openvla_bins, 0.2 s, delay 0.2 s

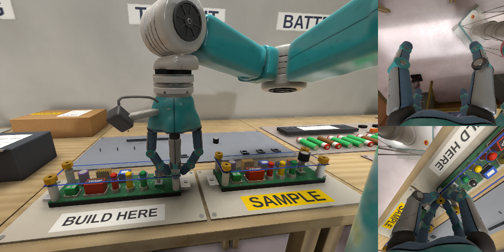R -23 73 275, 0 95 30, -8 -30 95, 11, tips 0 -13 122, 12 0 122, 0 12 122, -12 0 122. L -446 -24 -232, 0 96 29, 70 -21 68, 126, tips 0 73 123, 73 0 123, 0 -73 123, -73 0 123. Base. Head -46 17. Camera 1057, 0 -96 -29

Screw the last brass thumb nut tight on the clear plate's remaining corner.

128 128 127 128 128 128 36 128 127 127 128 128 128 128 129 128 127 128 128 128 128 128 128 128 128 255 128 128 128 128 128 128 128 128 128 128 128 128 128 128 128 128 128
